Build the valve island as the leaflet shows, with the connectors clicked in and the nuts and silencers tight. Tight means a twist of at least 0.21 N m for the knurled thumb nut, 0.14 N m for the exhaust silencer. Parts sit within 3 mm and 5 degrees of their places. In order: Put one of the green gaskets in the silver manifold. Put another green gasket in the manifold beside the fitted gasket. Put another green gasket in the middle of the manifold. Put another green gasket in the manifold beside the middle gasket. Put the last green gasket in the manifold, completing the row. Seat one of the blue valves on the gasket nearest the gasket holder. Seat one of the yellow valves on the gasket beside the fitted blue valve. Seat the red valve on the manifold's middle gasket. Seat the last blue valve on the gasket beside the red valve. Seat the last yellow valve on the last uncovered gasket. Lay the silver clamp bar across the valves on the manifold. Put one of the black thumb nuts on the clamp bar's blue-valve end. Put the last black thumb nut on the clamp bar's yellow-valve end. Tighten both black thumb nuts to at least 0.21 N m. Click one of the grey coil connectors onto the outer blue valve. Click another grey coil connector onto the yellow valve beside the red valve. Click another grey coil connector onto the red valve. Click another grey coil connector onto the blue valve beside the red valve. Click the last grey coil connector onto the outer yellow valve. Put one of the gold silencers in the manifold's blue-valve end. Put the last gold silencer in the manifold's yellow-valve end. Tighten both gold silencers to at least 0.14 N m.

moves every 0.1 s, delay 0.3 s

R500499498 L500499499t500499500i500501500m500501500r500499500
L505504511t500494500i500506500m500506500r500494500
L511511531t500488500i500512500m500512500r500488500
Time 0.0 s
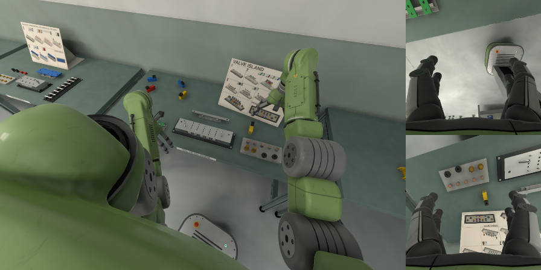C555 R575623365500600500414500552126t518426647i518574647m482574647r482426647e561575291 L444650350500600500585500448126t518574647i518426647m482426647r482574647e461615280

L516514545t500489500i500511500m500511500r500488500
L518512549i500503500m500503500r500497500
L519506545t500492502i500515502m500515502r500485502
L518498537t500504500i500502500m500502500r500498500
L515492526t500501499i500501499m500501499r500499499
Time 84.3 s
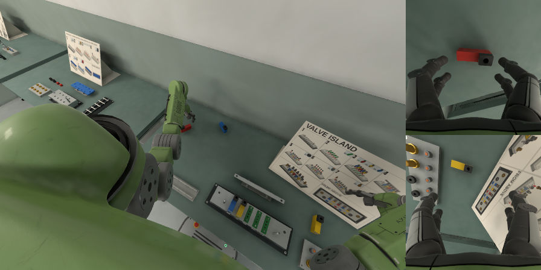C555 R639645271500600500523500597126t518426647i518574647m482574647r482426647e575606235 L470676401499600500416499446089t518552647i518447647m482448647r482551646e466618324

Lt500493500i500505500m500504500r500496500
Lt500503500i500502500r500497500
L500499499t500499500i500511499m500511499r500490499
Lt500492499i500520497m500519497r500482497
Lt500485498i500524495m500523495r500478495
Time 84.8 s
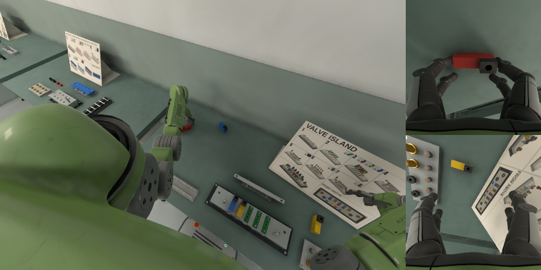C555 R639645270500600500523500597126t518426647i518574647m482574647r482426647e575606235 L470682401500600500414500449069t518543647i518458647m482460647r482540646e466620323

Li500521495m500516496
Lt500483498i500522496m500509498r500491499
Lt500487499i500517497m500498501r500501502
Lt500490499i500513498m500493503r500507503
Lt500492500i500511499m500490503r500509503
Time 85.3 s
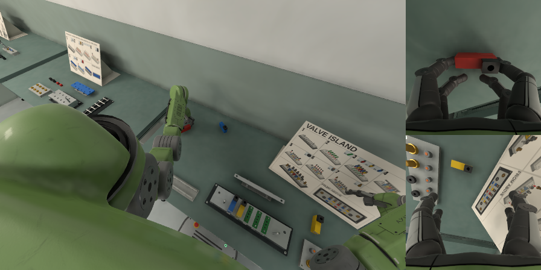C555 R639645270500600500523500597126t518426647i518574647m482574647r482426647e575606235 L470682401500600500414500449065t518544647i518463646m482483642r482518642e466620323

L500498498t500493500i500509499m500491502r500509502
Lt500494499i500508499m500493501r500507501
Lt500495499i500507499m500495501r500506500
Lt500496500m500496501
Li500506499r500503500
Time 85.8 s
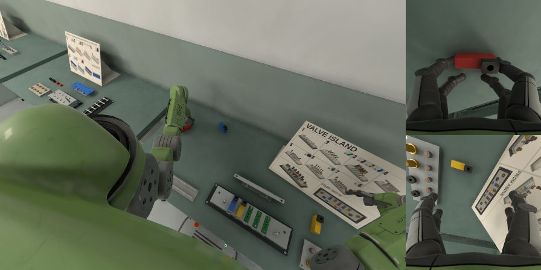C555 R639645270500600500523500597126t518426647i518574647m482574647r482426647e575606235 L470682400500600500414500449066t518544647i518462647m482477645r482524646e466620323

L500496498500501500500t500496500m500498500
L501492497t500493500i500508499m500502500r500499500
L506488490500505500500t500491500i500512499m500505499r500495500
L512487480500511500500t500490499i500513498m500507498r500493499
L520487468500519500500t500492499m500504499r500496499
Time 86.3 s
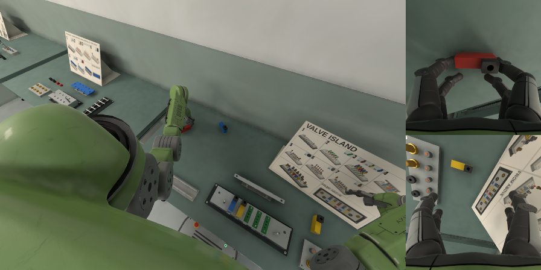C555 R639645270500600500523500597126t518426647i518574647m482574647r482426647e575606235 L470681400500600500414500450066t518544647i518462647m482471646r482531646e466620323

L527487458500525500500t500494499i500511498m500499500r500501500
L531488452499528500500t500495500i500509499m500496501r500504501
L532489449499529500500t500495500i500507499m500495501r500504501
L532489449499530500500t500496500m500496501r500504501
L532489449499530500500i500506500
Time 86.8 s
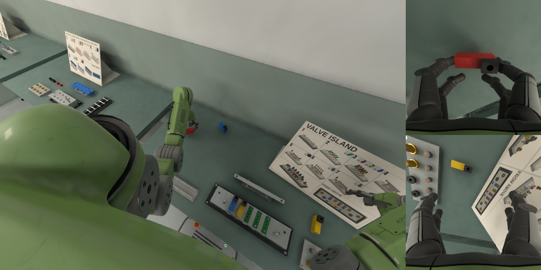C555 R639645270500600500523500597126t518426647i518574647m482574647r482426647e575606235 L478675388500600501404500472066t518544647i518462647m482476645r482525645e468624312

L533489450498530500500
L532489450498530500500t500495500i500508499m500501500r500499500
L532489449499530500500t500494500i500509499
L532489449499530500500m500502500r500498500
L533489449499530500500
